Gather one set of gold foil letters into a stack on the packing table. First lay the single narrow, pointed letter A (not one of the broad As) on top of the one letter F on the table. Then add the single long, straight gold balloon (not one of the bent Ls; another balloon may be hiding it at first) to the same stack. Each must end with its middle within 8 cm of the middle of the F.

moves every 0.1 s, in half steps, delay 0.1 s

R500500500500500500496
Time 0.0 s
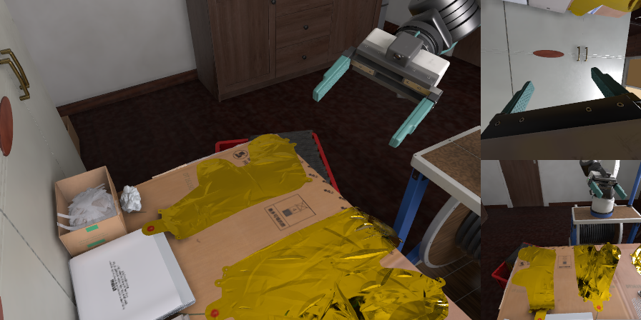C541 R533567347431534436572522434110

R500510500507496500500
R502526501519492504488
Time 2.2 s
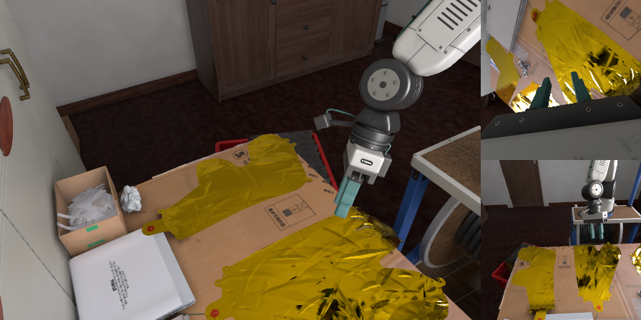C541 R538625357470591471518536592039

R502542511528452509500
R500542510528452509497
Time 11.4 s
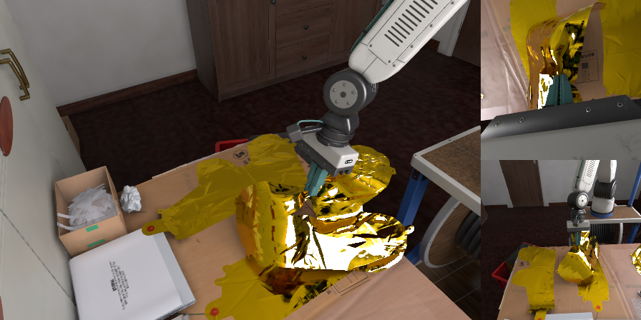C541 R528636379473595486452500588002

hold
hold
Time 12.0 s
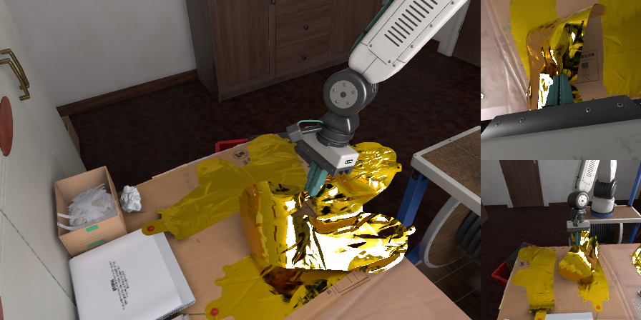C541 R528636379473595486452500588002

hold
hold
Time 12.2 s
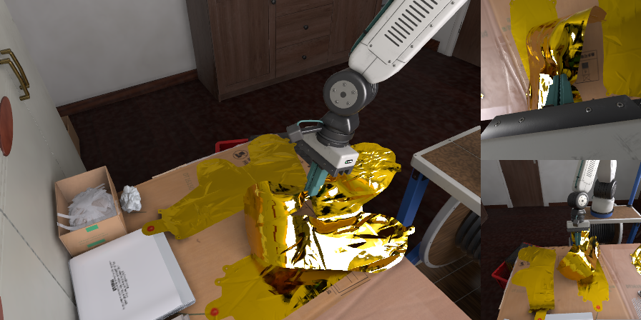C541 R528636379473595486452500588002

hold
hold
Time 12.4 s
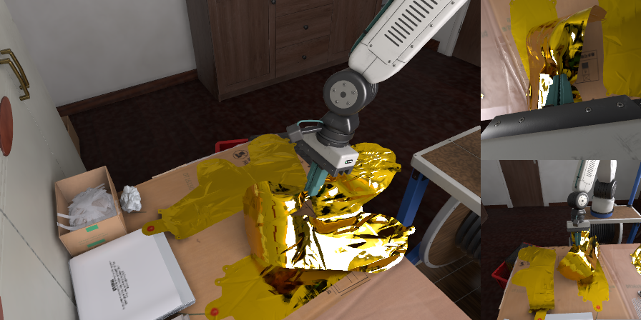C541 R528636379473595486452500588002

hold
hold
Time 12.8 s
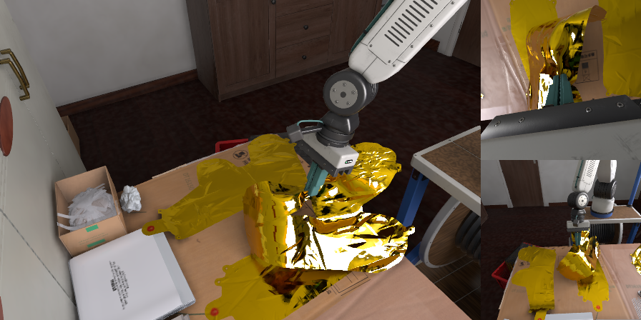C541 R528636379473595486452500588002

R475502531
R462504549499500502500
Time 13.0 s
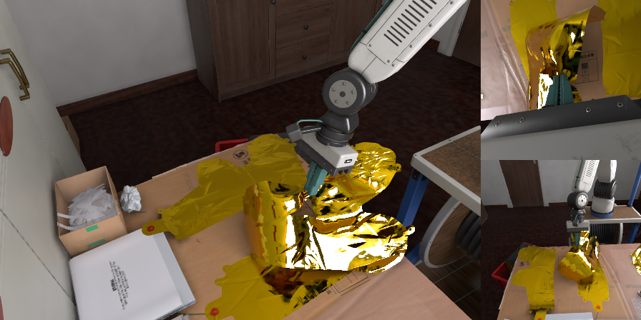C541 R527636380473595485452500588002

R449502562
R442502572499500502500
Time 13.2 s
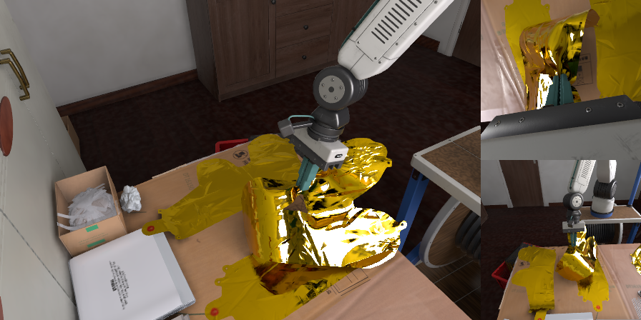C541 R523636385472595485452500588002

R439504576500500503500
R439504579499500504500
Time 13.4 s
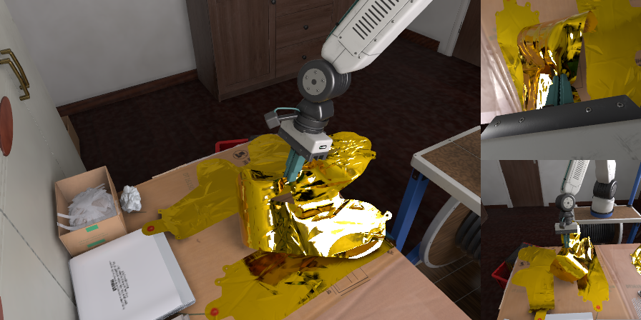C541 R515636395472595484452500588002

R440502578
R439502576
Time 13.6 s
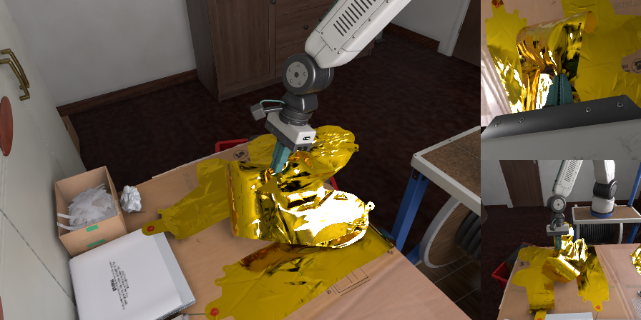C541 R510637401471594484452500588002

R439504576500500503500
R441508576499500504500
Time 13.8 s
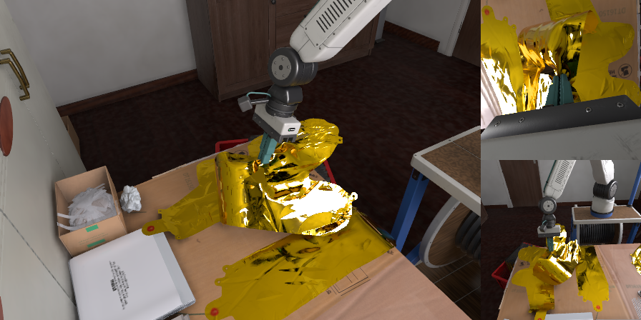C541 R503637410471594484452500588002

R443512574
R450526570500500503500
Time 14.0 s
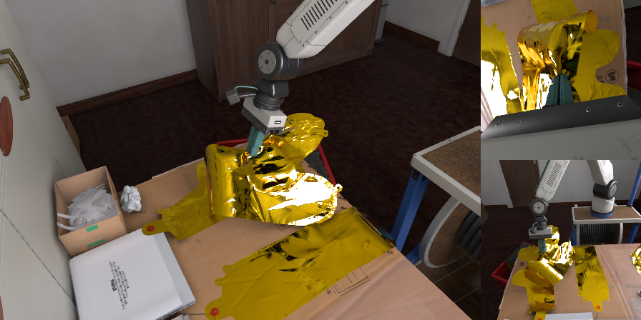C541 R496638418469594483452500588002

R461540563
R474554553499502502500
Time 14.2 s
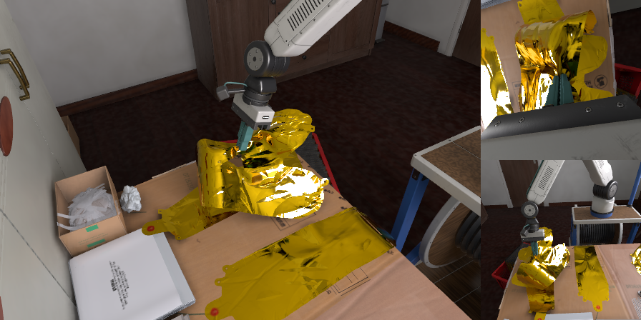C541 R490640426469593483451500587002

R485564544
R491570538
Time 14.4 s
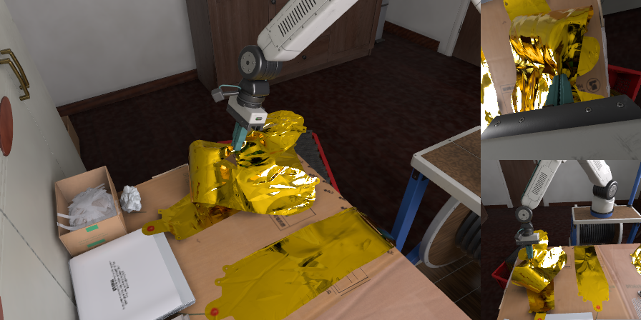C541 R487646432468593483452500588002

R495572534
R499566529
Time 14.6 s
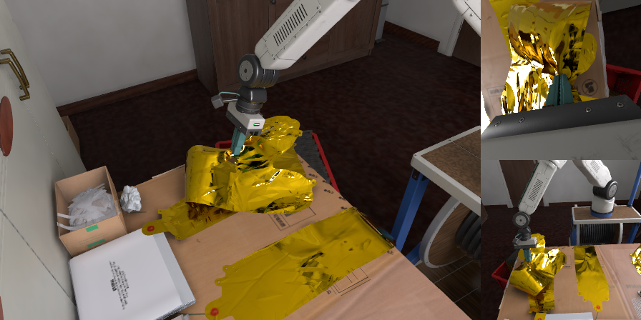C541 R486654436468593482452500588002

R499556524
R498542516
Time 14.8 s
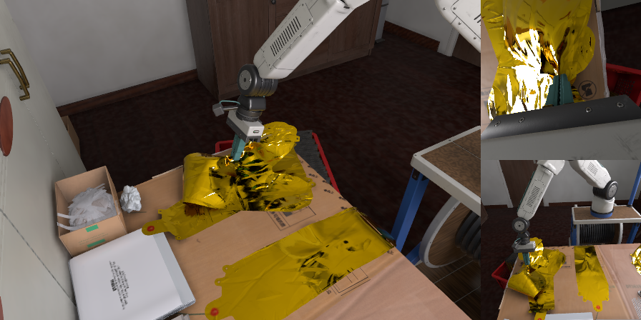C541 R486662440468593482452500588002

R500530507
R500518503
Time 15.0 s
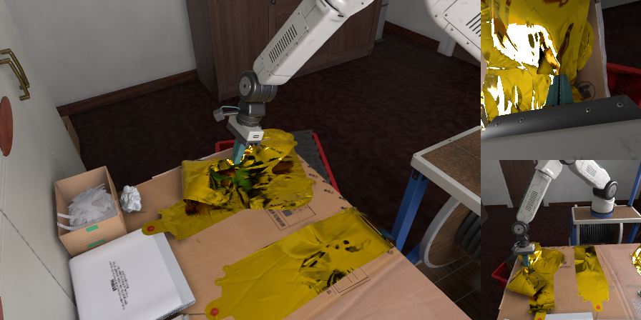C541 R485667442468593482452500588002

R502514501500500500538
hold
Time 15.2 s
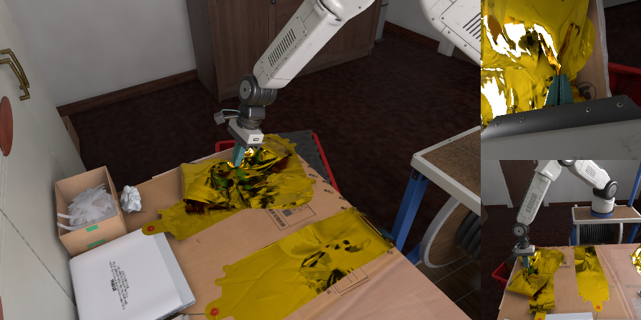C541 R485669442468593483452500588002

R501504498
hold
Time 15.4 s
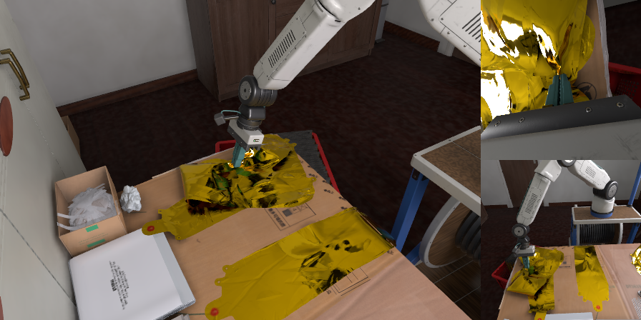C541 R485669442468593483452500588002

hold
hold
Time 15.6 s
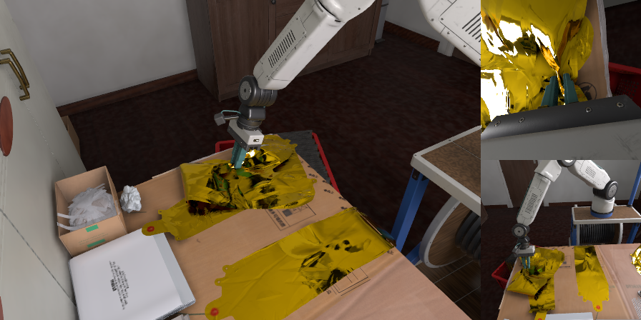C541 R485669442468593483452500588027

hold
hold
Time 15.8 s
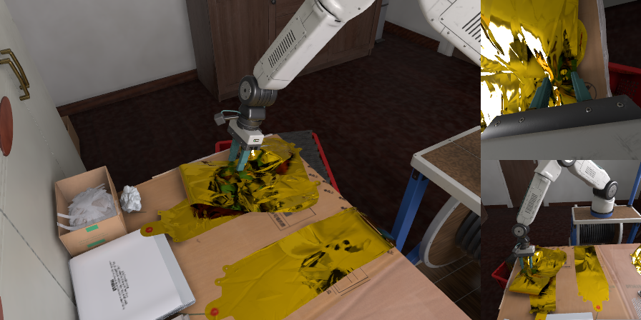C541 R485669442468593483452500588039

hold
hold
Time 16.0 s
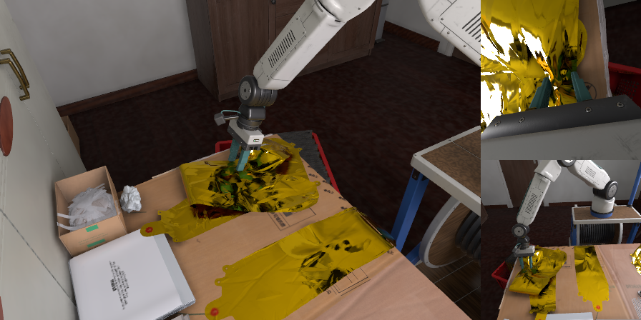C541 R485669442468593483452500588039

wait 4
R502486494
R506464489
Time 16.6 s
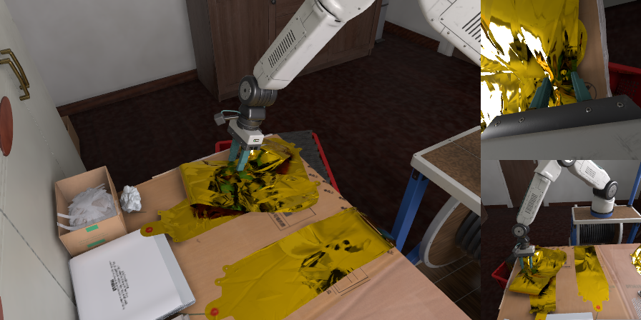C541 R485669442468593483452500588039

R509436482
R514422471
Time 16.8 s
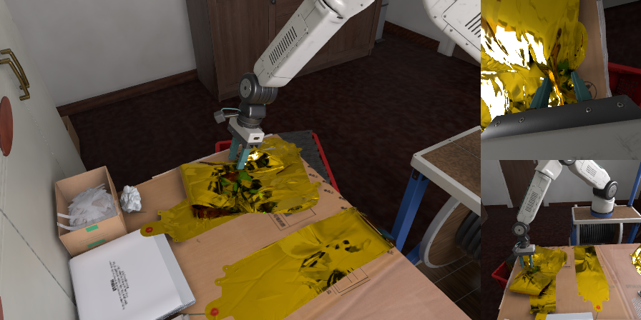C541 R486666441468593483452500588040

R519420454
R526432437
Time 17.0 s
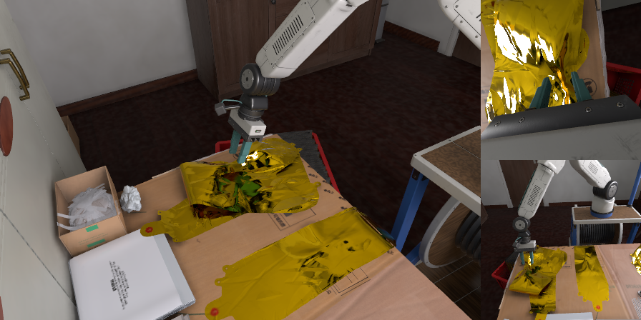C541 R487657438468593483452500588040

R534454423501498498500
R539478414
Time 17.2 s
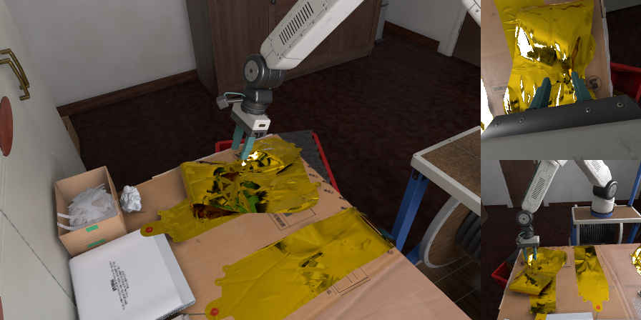C541 R490649431468593483452500588040

R542498409500500497500
R542508409500500497500
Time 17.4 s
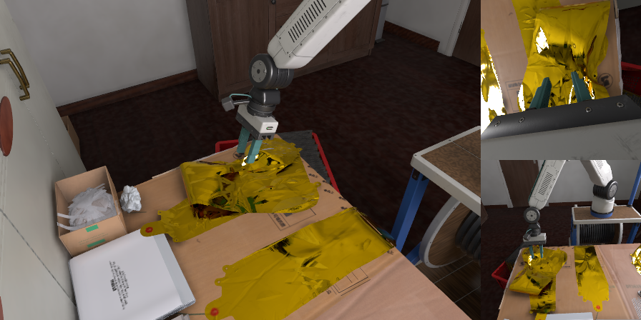C541 R495647422468593483452499588040

R541512408501498498500
R542512407501498498500
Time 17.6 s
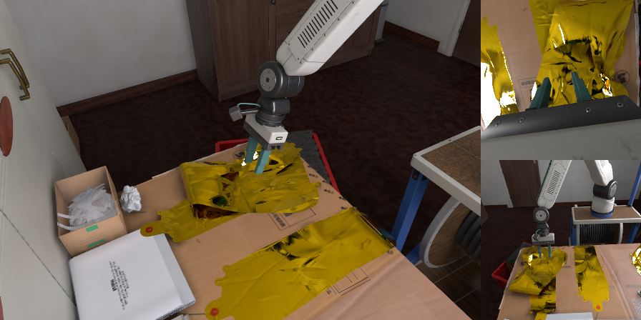C541 R499648412469594483452500588040

R542510409500500497500
R542510409500500497497
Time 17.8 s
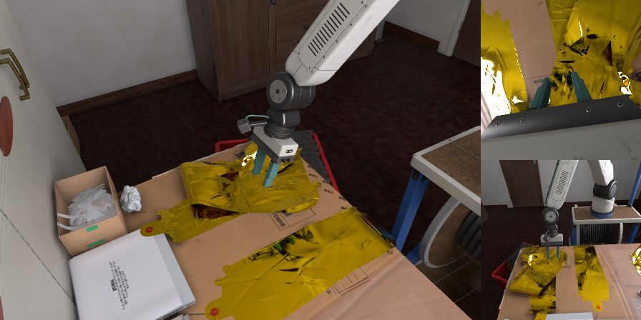C541 R504649402470594484451499587040

R542512407
R541512408501498498500
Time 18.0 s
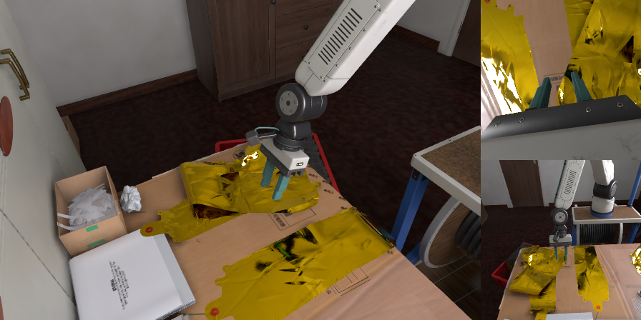C541 R509650392471594484451500587040

R539510414
R535508422500500497500
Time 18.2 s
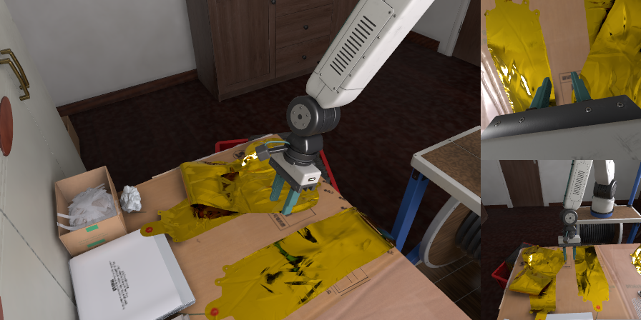C541 R514652382471595485451499587037

R528506441500500497500
R519504461
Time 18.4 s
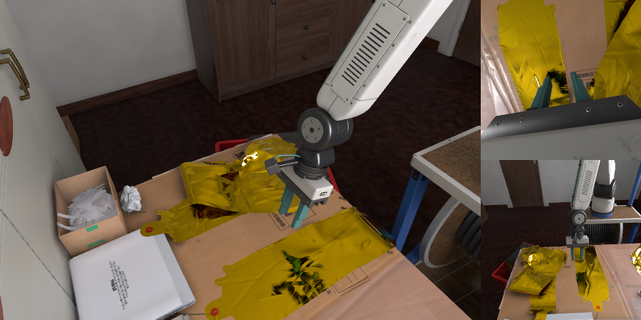C541 R518652373472595485451499587037

R509502482
hold
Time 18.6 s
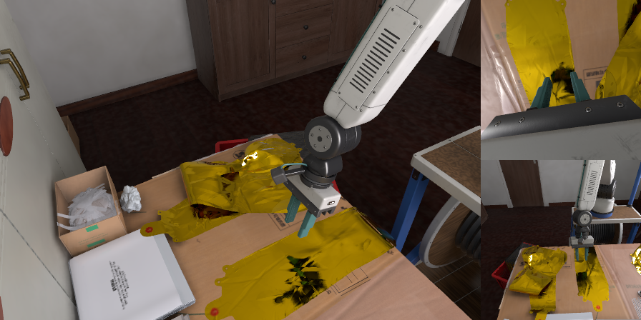C541 R520653368472595485451500587037

hold
R503510492
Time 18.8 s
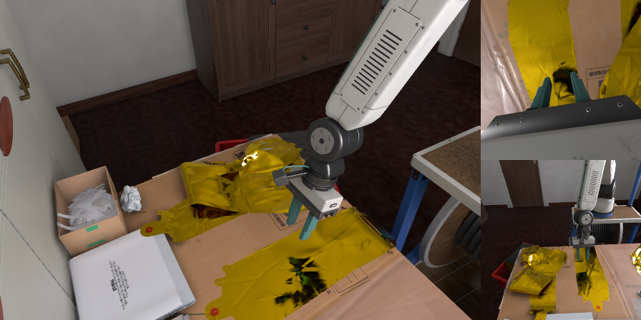C541 R521653368473595485451500587037

R509522484
R513534475
